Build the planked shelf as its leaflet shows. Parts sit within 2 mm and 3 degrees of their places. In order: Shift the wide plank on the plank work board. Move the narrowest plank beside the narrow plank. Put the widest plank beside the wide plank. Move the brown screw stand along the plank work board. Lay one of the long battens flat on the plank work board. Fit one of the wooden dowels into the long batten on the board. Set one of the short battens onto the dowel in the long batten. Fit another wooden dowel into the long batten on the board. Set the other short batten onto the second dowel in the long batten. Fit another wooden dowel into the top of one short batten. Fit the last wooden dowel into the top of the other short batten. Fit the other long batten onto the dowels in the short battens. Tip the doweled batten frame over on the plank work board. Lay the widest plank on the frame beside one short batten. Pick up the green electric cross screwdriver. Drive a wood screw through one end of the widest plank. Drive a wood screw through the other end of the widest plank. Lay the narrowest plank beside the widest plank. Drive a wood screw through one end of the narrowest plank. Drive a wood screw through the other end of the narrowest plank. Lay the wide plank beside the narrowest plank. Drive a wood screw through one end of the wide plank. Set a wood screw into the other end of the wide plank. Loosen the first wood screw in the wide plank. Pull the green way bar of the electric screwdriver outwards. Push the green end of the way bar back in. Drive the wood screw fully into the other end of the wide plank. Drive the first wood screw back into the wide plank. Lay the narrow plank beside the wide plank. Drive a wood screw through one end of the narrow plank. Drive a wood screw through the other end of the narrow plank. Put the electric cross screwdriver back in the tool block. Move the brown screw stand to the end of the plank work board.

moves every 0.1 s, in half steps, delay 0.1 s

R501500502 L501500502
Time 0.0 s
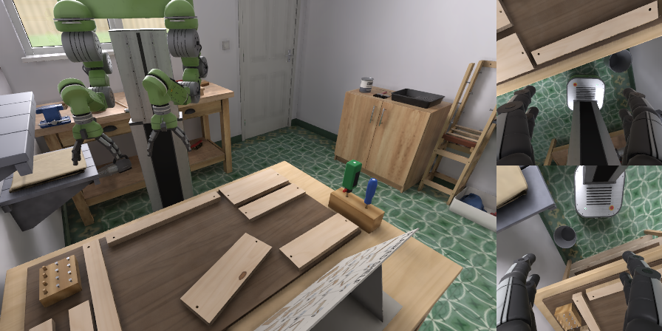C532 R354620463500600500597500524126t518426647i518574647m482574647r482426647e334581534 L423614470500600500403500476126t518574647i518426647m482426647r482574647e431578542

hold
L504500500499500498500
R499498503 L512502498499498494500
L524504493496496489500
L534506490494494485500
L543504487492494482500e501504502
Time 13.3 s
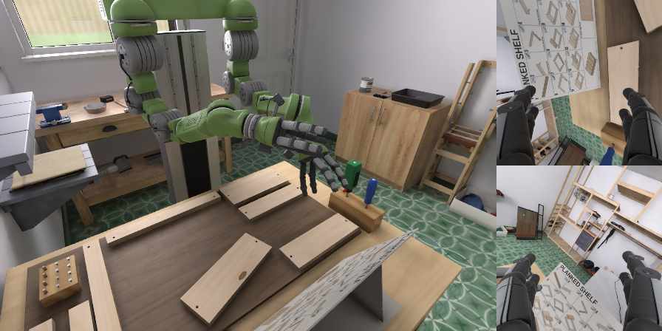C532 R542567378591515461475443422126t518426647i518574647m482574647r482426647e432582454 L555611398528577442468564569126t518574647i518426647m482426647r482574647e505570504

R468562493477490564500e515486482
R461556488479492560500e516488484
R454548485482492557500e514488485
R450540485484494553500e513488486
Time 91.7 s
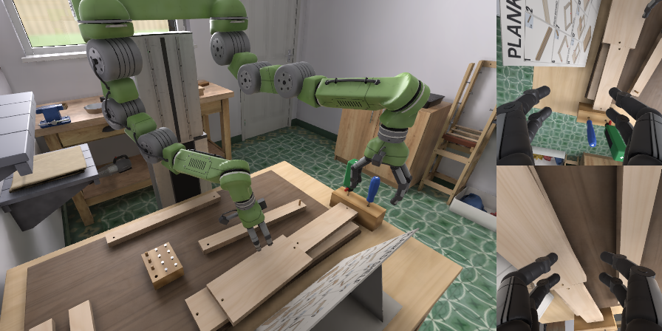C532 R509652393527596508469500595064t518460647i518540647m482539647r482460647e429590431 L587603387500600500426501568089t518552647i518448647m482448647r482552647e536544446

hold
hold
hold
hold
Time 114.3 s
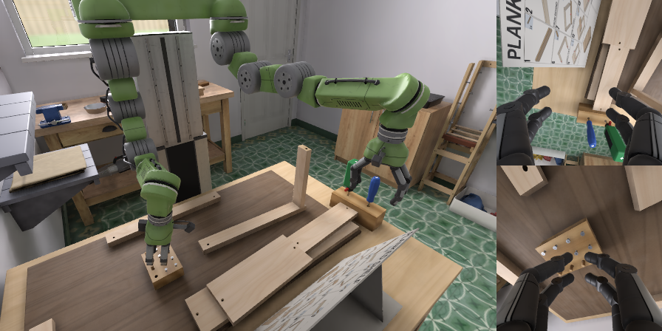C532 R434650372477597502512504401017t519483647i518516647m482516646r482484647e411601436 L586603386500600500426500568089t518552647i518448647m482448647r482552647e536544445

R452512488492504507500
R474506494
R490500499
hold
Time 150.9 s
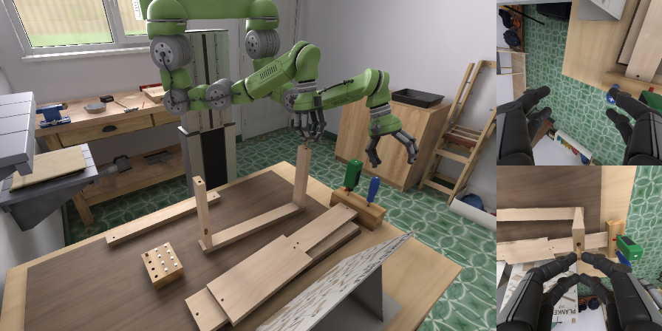C532 R554591443514596477586499551004t518491646i518510647m482506646r482493646e477563476 L617603425532588464435548559089t518552647i518448647m482448647r482552647e550576503

hold
hold
hold
hold
R493500499 L497498499
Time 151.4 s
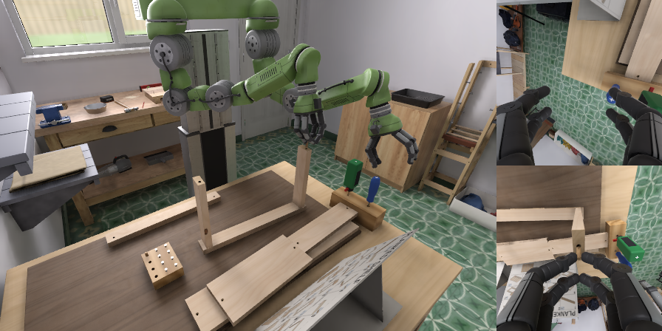C532 R554592442514596477586499551004t518491646i518510647m482506646r482493646e477564476 L617603425532588463435548559089t518552647i518448647m482448647r482552647e550576503

hold
L497498499
R496498500 L497498499
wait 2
R498500501500500496500
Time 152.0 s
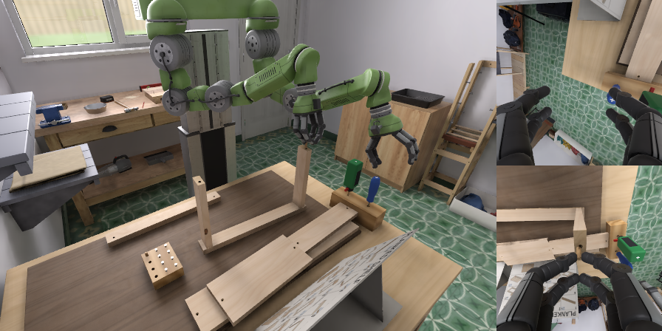C532 R553592442514596477586499551004t518491646i518510647m482506646r482493646e476564476 L617603424532588464435548559089t518552647i518448647m482448647r482552647e551575503

R499502503502500492500
R497508502
R496512500
hold
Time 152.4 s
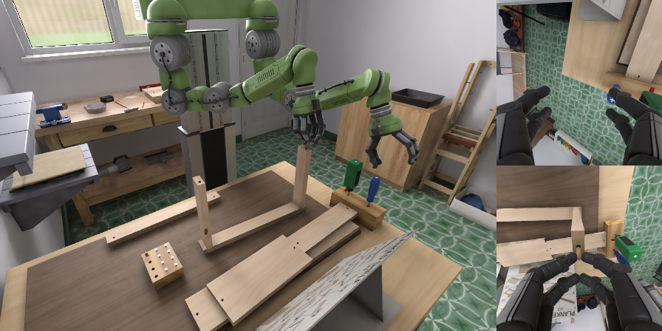C532 R553593442518596478586496551004t518491646i518510647m482506646r482493646e475566476 L617603424532588464435548559089t518552647i518448647m482448647r482552647e551575503

R498502501
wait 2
Rt500503499i500494498m500497499r500503499
Rt500501500i500498500m500499500r500501500
Rt500499500i500501500m500501500r500499500
Rt500499500i500501500m500501500r500499500
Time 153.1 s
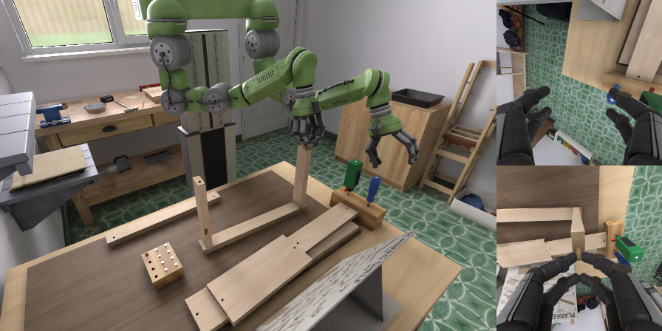C532 R553594442518596478586496551005t518490646i518511647m482506646r482493646e475566476 L617603424532588464435548559089t518552647i518448647m482448647r482552647e551575503

Rt500498500i500502500m500502500r500498500
Rt500497500i500502500m500503500r500497500
Rt500494500i500505500m500508500r500493500
Rt500489500i500510499m500513500r500487500
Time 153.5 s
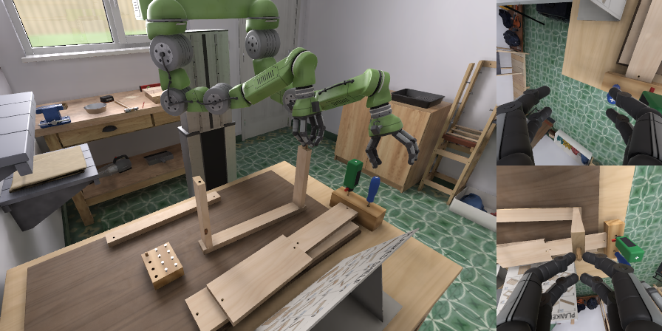C532 R553594442518596478586496551010t518487647i518513647m482509646r482490646e475567476 L617603424532588464435548559089t518552647i518448647m482448647r482552647e551575503

Rt500485500i500515500m500517501r500483501
Rt500483500i500518500m500519501r500481501
Rt500483500i500519500m500519500r500481500
Ri500513500m500514500r500486500
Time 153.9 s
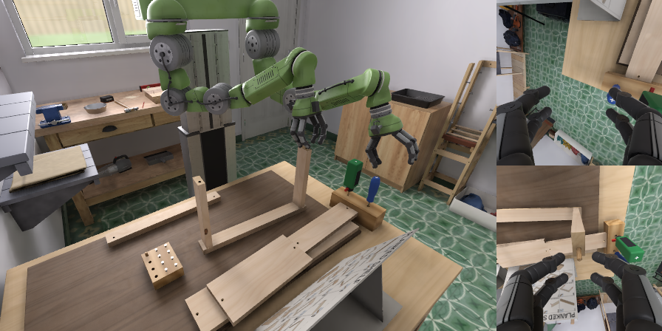C532 R553594442518596478586496551046t518469647i518530647m482529647r482471647e475567476 L617603424532588464435548559089t518552647i518448647m482448647r482552647e551575503

hold
Rm500504500
hold
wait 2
R495500503505500504500
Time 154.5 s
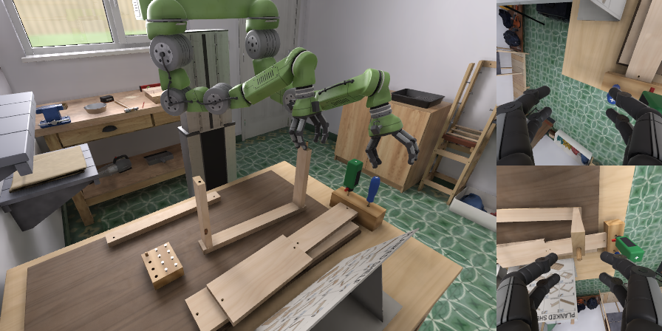C532 R553594442518596478586496551064t518460647i518540647m482540647r482460647e475567476 L617603424532588464435548559089t518552647i518448647m482448647r482552647e551575503

R494500506511500507500
R495500507516500512500 Le503504498
R493500508518502515500
R493500508521502516500
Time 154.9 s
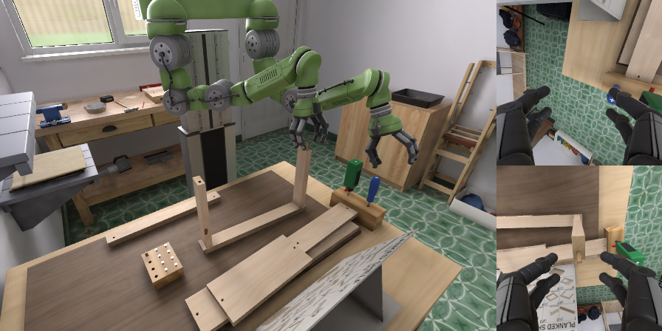C532 R553595444511598486586497550064t518460647i518540647m482540647r482460647e477563475 L617603424532588463435548559089t518552647i518448647m482448647r482552647e551576503

R493502508520500514500
R493500508516500512500
R493504508512500509500
R496520505507500505500
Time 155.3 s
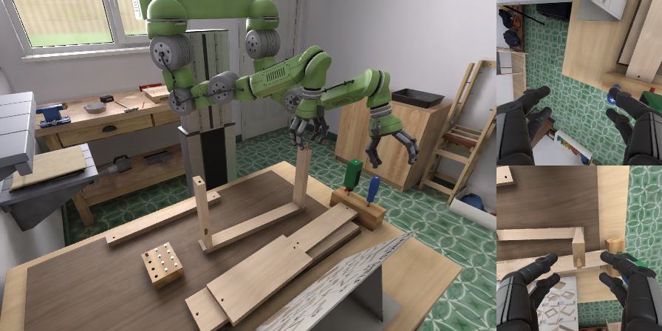C532 R552595446502600498587500550064t518460647i518540647m482540647r482460647e480556472 L617603424532588464435548559089t518552647i518448647m482448647r482552647e551576502

R497542502
R496560500
R496570500
R496576500
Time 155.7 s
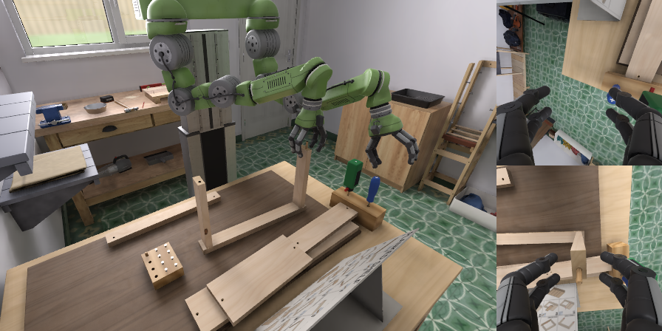C532 R552605446500600500587500550064t518460647i518540647m482540647r482460647e481559471 L617603424532588463435548559089t518552647i518448647m482448647r482552647e551576502

R497574502
R497562502
R497550502
R496538500
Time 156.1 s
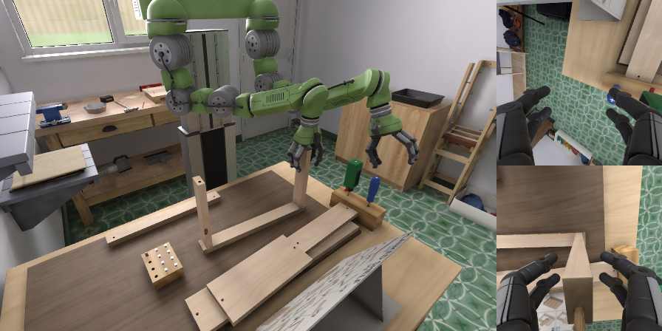C532 R552619446500600500587500550064t518460647i518540647m482540647r482460647e480567472 L617603424532588464435548559089t518552647i518448647m482448647r482552647e551576502

R494534501e499528498 Le501496497
R492538502
R494544501
R493550499
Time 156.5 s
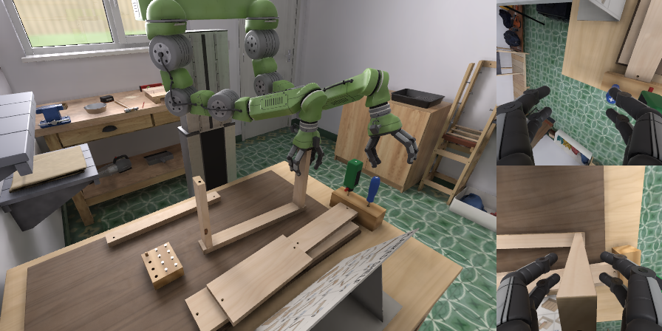C532 R552622446502600500587499550064t518460647i518540647m482540647r482460647e479571472 L616602425532588463435548559089t518552647i518448647m482448647r482552647e551576502

R491556500
hold
hold
R488556502
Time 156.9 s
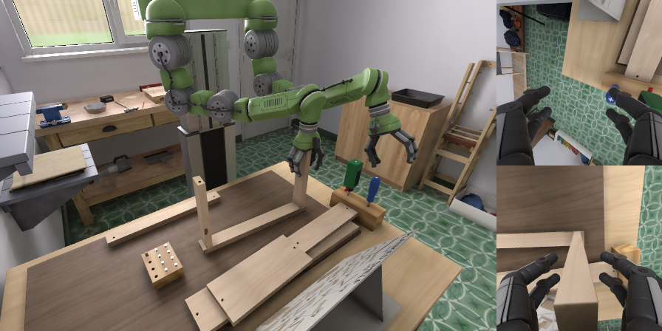C532 R552622446503600499587498550064t518460647i518540647m482540647r482460647e479572472 L616602425532587463435548559089t518552647i518448647m482448647r482552647e551576502

hold
hold
hold
R488534502t500506500i500494500m500494500r500506500 L502480496
R489508504t500511500i500489500m500489500r500511500 L502460496
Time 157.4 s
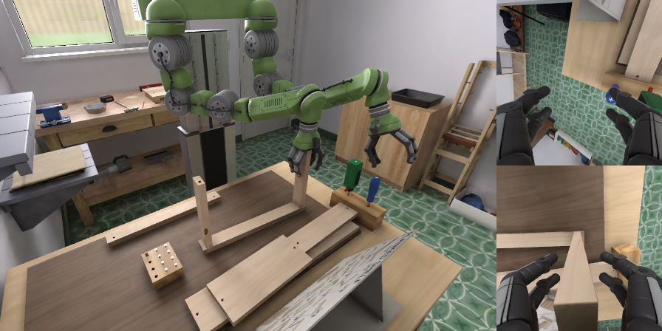C532 R552622446503600499587498550064t518460647i518540647m482540647r482460647e479572472 L616602425532587463435548559089t518552647i518448647m482448647r482552647e551576502

R492470502t500512500i500488500m500488500r500512500 L502450496
R496428500t500512500i500488500m500488500r500512500 L500456500e507480492
R497390502t500512500i500487500m500488500r500512500 L495468503e509492492
R495378503t500503500i500497500m500497500r500502500e505454497 Le505496497
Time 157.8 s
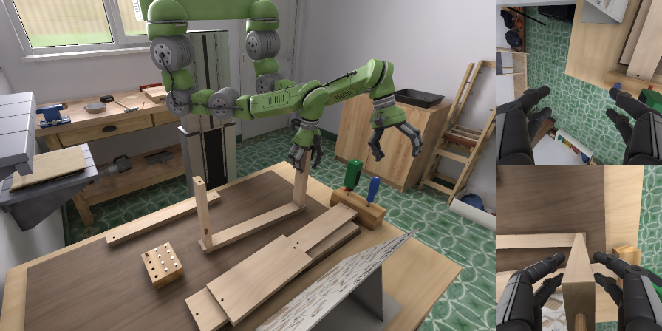C532 R552616445500600500587500550038t518474647i518528647m482528647r482473647e480568472 L618595424531588464435548559089t518552647i518448647m482448647r482552647e552572501

R493384499500502500500t500512496i500482494m500482494r500518494
R491394484501506502500t500503500i500497500m500497500r500503500
R476432449501516502500t500503501i500497501m500497501r500503501
R460478417500524500500t500511496i500484494m500484494r500516494
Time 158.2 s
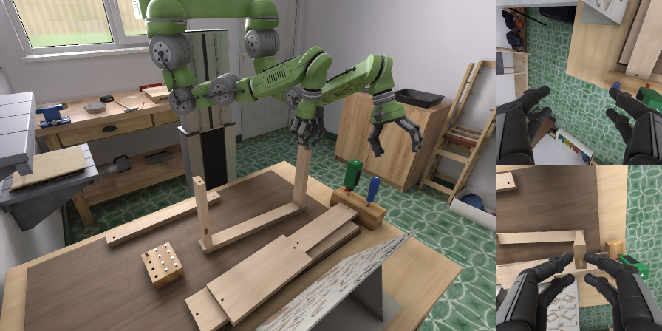C532 R551593445501600500588499548013t518485645i518514644m482514644r482486644e482555470 L617593425532587463435548559089t518552647i518448647m482448647r482552647e552571501

R453504409500524500500t500500501i500500501m500500501r500500501
R456506419500518500500t500497501
R465502439498512501500i500509503
R474500459498508501500m500504501r500496501
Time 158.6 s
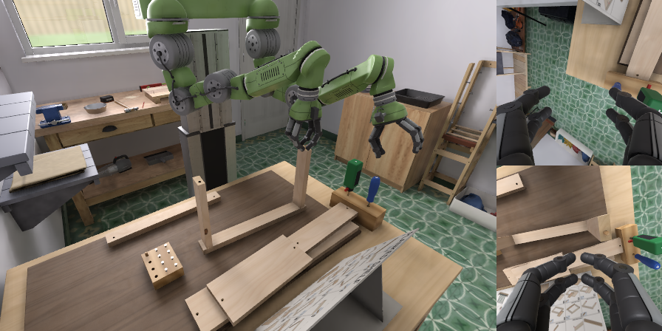C532 R543591428500600501594499534010t518486646i518512646m482513646r482487646e478552464 L617593424532588464435548559089t518552647i518448647m482448647r482552647e552571501

R486500480
L499498503
R498500501
hold
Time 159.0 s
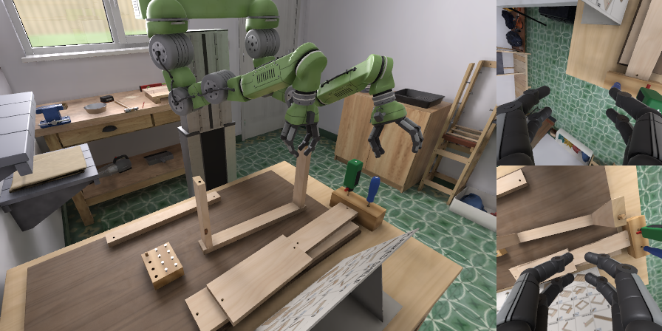C532 R540591422500600500595500531016t518484646i518516646m482516647r482484647e477552461 L617593424532588463435548559089t518552647i518448647m482448647r482552647e552571501

B499500500
B493497500
B481491500
B466485501
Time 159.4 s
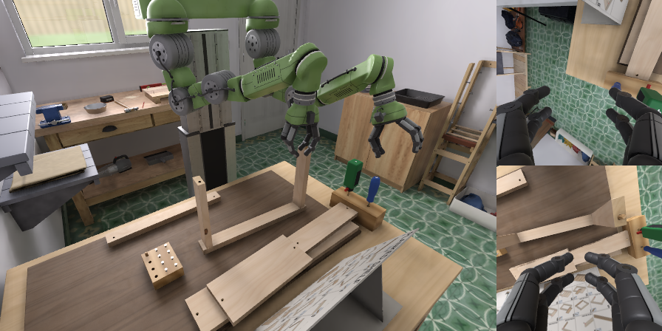C532 R540591422500600500595500531016t518484646i518516646m482516647r482484647e477552462 L617593424531588464435548559089t518552647i518448647m482448647r482552647e552571501

B454480501
B446476500
B442474500
B443474500
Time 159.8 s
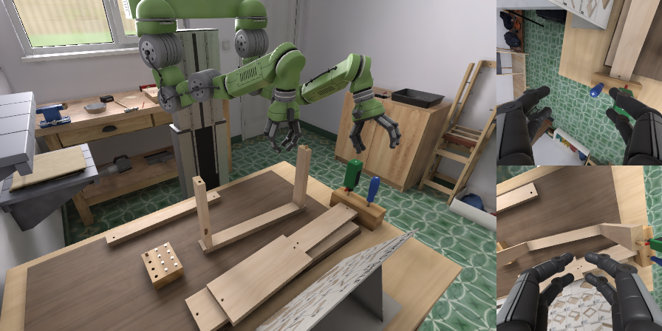C532 R524591432500600500595500531016t518484646i518516646m482516647r482484647e460552472 L601593434532588463435548559089t518552647i518448647m482448647r482552647e535572511

B447476501
B456480501
B468486501
B482492500
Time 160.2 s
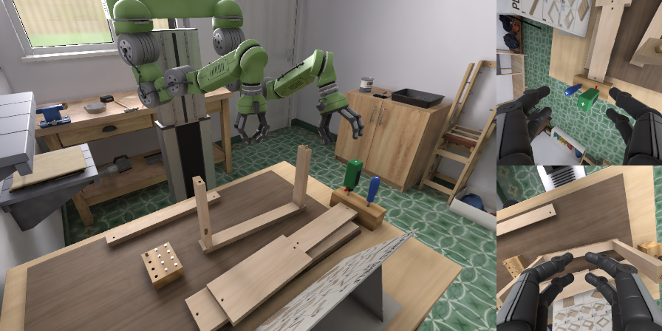C532 R502591445500600500595500531016t518484646i518516646m482516647r482484647e441552483 L579592447532587464435548559089t518552647i518448647m482448647r482552647e515571523

hold
hold
hold
hold
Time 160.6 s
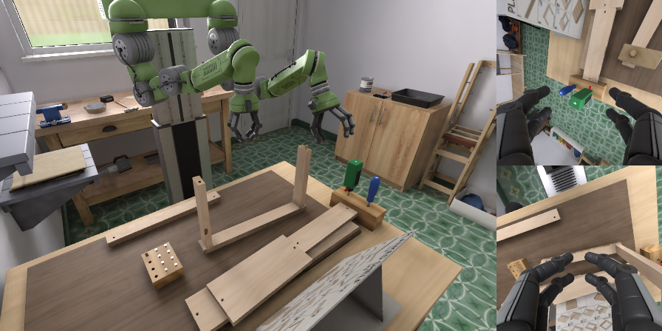C532 R499591447500600500595500531016t518484646i518516646m482516647r482484647e437552486 L576593450532587464435548559089t518552647i518448647m482448647r482552647e511571525

hold
hold
hold
hold
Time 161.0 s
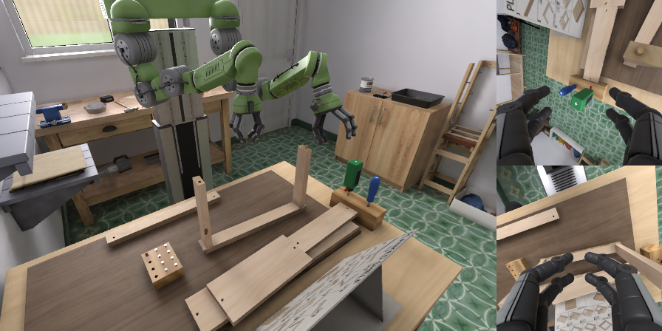C532 R499591447500600500595500531016t518484646i518516646m482516647r482484647e436552486 L576593449532588464435548559089t518552647i518448647m482448647r482552647e511572526

hold
hold
R484512488500498500500
R463524475499496498500
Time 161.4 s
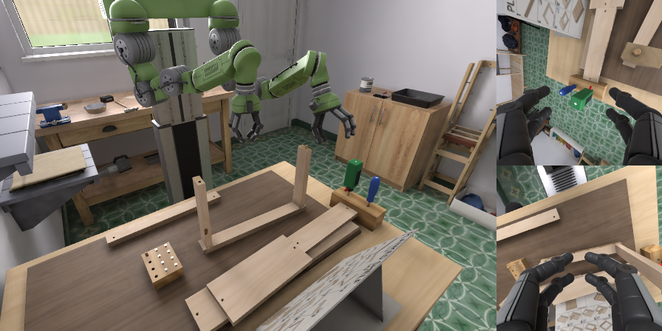C532 R499591447500600500595500531016t518484646i518516646m482516647r482484647e436552486 L576593449532588464435548559089t518552647i518448647m482448647r482552647e511571526

R442542459498490497500
R428554447497484495500
R421564439497478495500
R419566435496476493500
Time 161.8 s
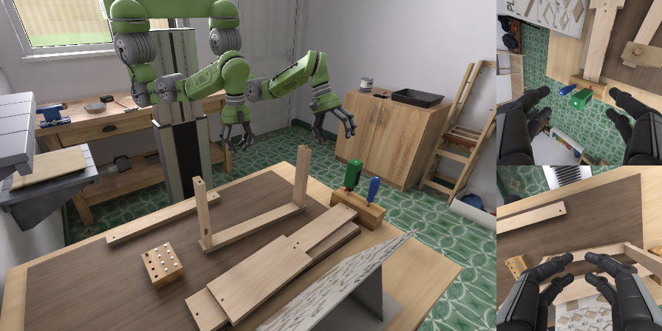C532 R490599440502600499593499538016t518484646i518516646m482516647r482484647e430561485 L576593450532588464435548559089t518552647i518448647m482448647r482552647e511571526

R419566435496474493500
R418566436494472494500
R414562438492466493500
R413560439492464493500
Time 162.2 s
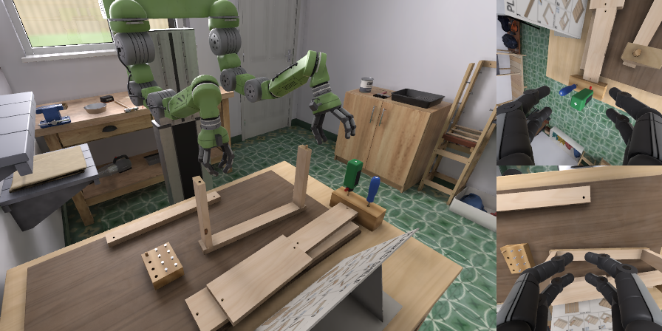C532 R474613426507600497584495554016t518484646i518516646m482516647r482484647e420574483 L576593449532588464435548559089t518552647i518448647m482448647r482552647e511571526

R411558440491460492500
R411558440491456492500
R412558438491454492500
R416556433491452492500
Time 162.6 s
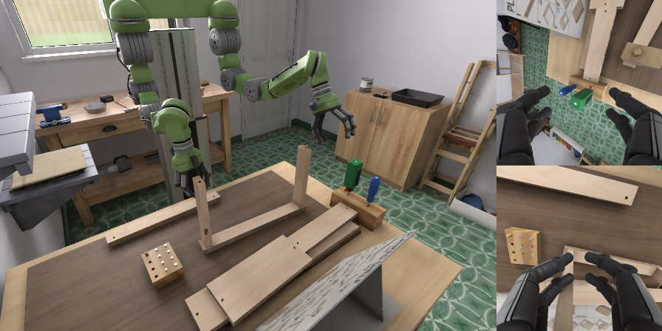C532 R456625413514599495566494575016t518484646i518516646m482516647r482484647e411585481 L576593449532588464435548559089t518552647i518448647m482448647r482552647e511571526

R421560430491452492500
R428562426489454493500
R434564425490460494500
R440562426493468495500
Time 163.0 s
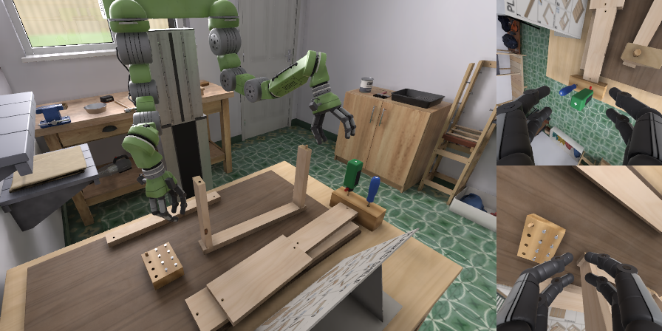C532 R440638399522597495538496593016t518484646i518516646m482516647r482484647e404591475 L576593449532588464435548559089t518552647i518448647m482448647r482552647e511571526

R447554436493476495500
R454546448494482497500
R464534461495490499500
R472522472497494499500
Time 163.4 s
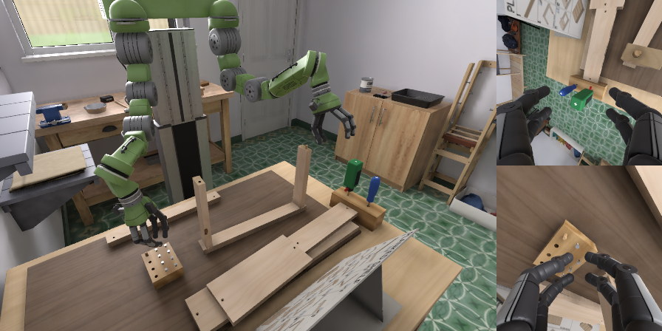C532 R429650385527596496519498598016t518484646i518516646m482516647r482484647e401590464 L576593449532588464435548559089t518552647i518448647m482448647r482552647e511571526

R488510486
R496502498
hold
hold
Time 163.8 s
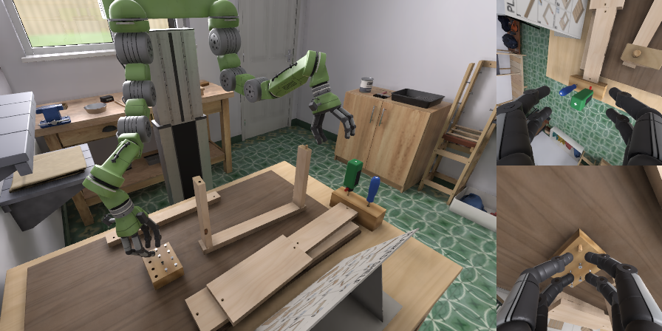C532 R425653381527596496517499599016t518484646i518516646m482516647r482484647e399589460 L576593449532588464435548559089t518552647i518448647m482448647r482552647e511571526

hold
hold
R504498502 L499498503
hold
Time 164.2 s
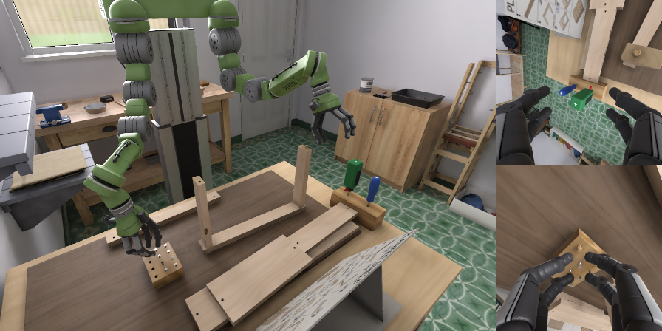C532 R425653381527596496517499599016t518484646i518516646m482516647r482484647e399589461 L576593449532588464435548559089t518552647i518448647m482448647r482552647e511571526

hold
hold
R496506505498502501500
R492516507
R492524507
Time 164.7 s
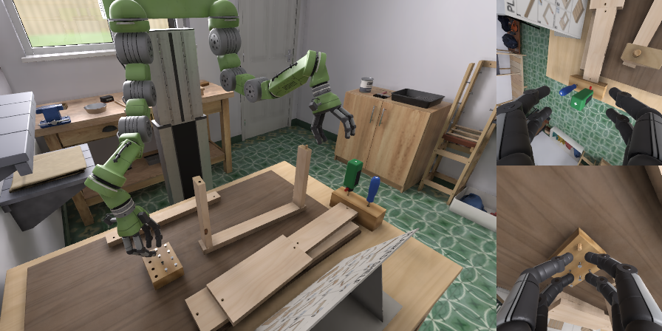C532 R425654381527596495517500599016t518484646i518516646m482516647r482484647e399589461 L576593449532588464435548559089t518552647i518448647m482448647r482552647e511571526

R497520502
R498512501
hold
hold
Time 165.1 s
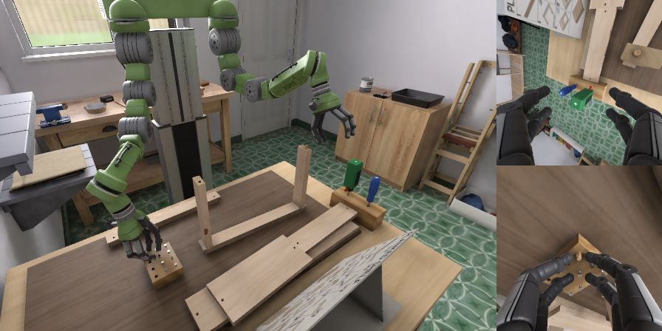C532 R425658381527596495518500598016t518484646i518516646m482516647r482484647e399590461 L576593449532588464435548559089t518552647i518448647m482448647r482552647e511571526

R500500504
hold
Ri500501501
hold
Ri500500501m500499500r500501500
R499498503t500505500i500496500m500495500r500505500
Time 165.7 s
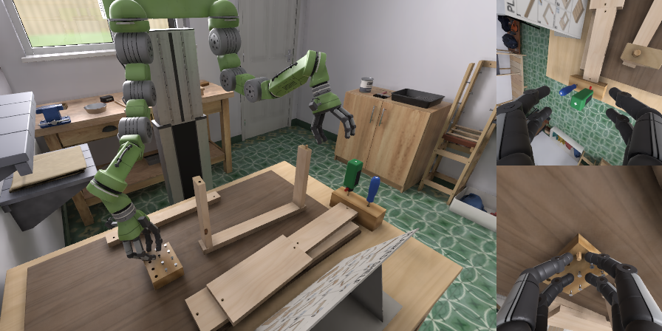C532 R425658382527596495518500598016t518484646i518516646m482516647r482484647e399590461 L576593449532588464435548559089t518552647i518448647m482448647r482552647e511571526

hold
R501498502t500505500i500495500m500495500r500505500
Rt500505500i500495500m500495500r500505500
Rt500505500i500495500m500495500r500505500
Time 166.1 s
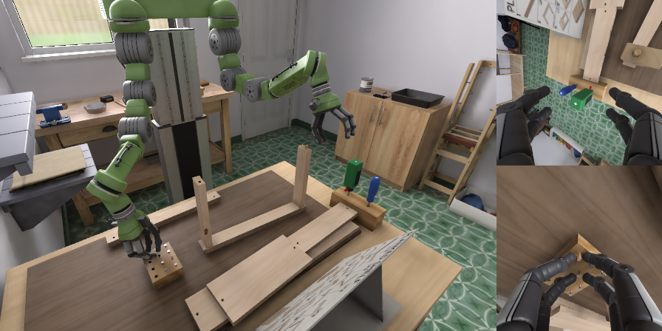C532 R425658382527596495518500598008t518489646i518512646m482512647r482488647e399590461 L576593449532588464435548559089t518552647i518448647m482448647r482552647e511571526

Rt500499500i500500499m500495500r500505500
R499498503t500502499i500497499m500498499r500502499
Rt500506497i500492497m500494497r500506497
hold
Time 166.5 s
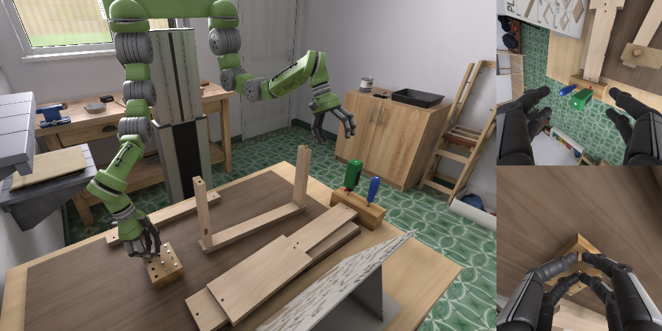C532 R425658382527596495518500598006t518490647i518511647m482507647r482493647e399590461 L576593449532588464435548559089t518552647i518448647m482448647r482552647e511571526

hold
Rt500505498
hold
Rt500504499i500494498m500497499r500503499
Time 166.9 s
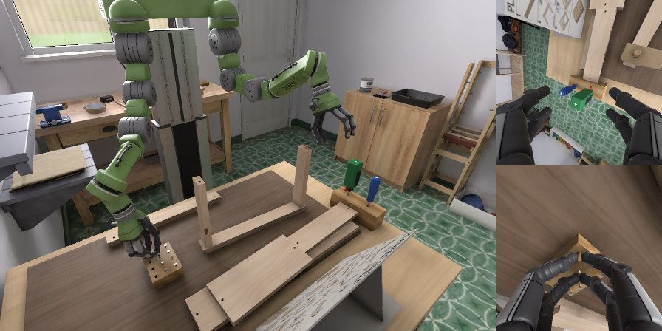C532 R425658382527596495518500598004t518491646i518510647m482506646r482494646e399590462 L576593449532588464435548559089t518552647i518448647m482448647r482552647e511571526

hold
hold
hold
R499484503
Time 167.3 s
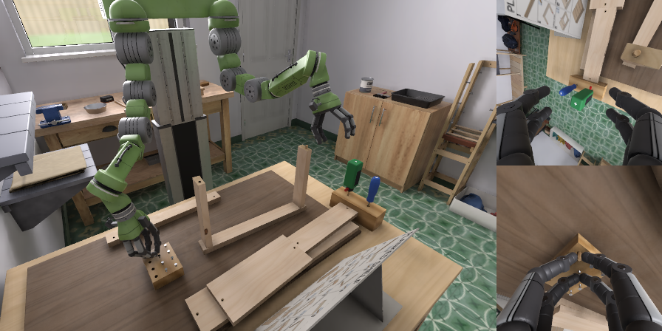C532 R425658382527596495518500598004t518491647i518511647m482507646r482493646e399590462 L576593449532588464435548559089t518552647i518448647m482448647r482552647e511571526

R499470503
R501456502
R502448503500502500500
R511428507500510500500
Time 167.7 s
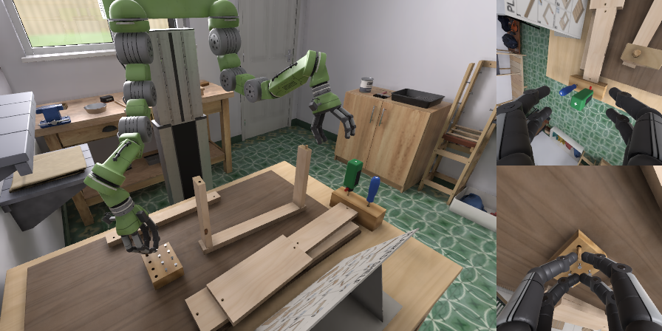C532 R425651382527596495518500598004t518491647i518511647m482507646r482493646e399590462 L576593449532588464435548559089t518552647i518448647m482448647r482552647e511571526

R522410510500520500500
R542398517500530500500
R558394520500536500500
R571394519501538502500
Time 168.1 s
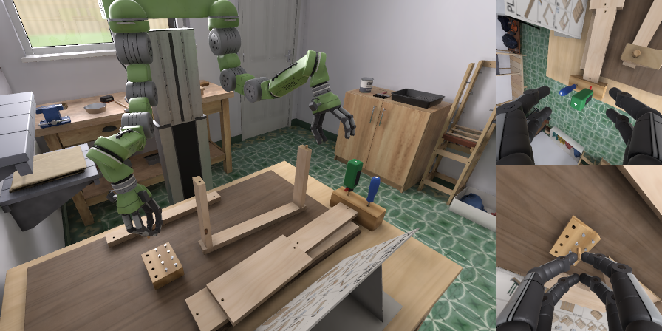C532 R431633384525596490533501594004t518491647i518511647m482507646r482493646e401587465 L576593449532588464435548559089t518552647i518448647m482448647r482552647e511571526

R577398518500538500500t500505498i500493497m500496498r500504498
R581402513500538500500m500495498r500505498
R580404512500540500500
R580402512500540500500
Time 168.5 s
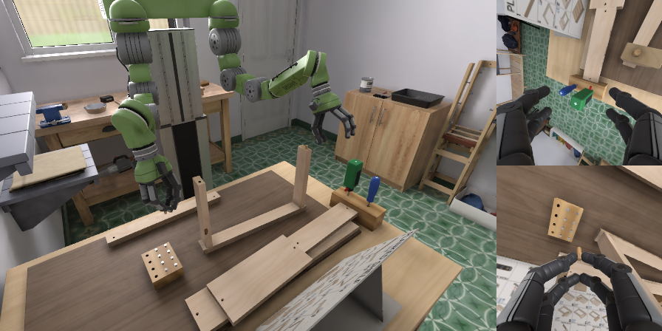C532 R446613386521596483557502582004t518491647i518510647m482506646r482494646e408580466 L576593449532588464435548559089t518552647i518448647m482448647r482552647e511571526

R580402514502538499500
R574410520502536499500
R565422525502534499500
R551446529501532497500
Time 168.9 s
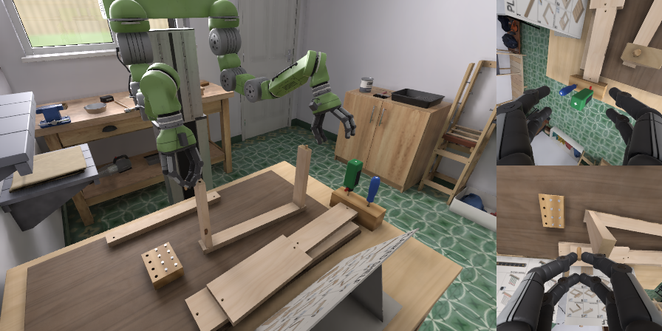C532 R462595389516596479577501564004t518491647i518510647m482506646r482494646e418568464 L576593449532588464435548559089t518552647i518448647m482448647r482552647e511571526

R535468526501528497500
R517498518502518499500i500494498m500496498r500504498
R504516507t500504498i500495498m500497499r500503499
R498520501
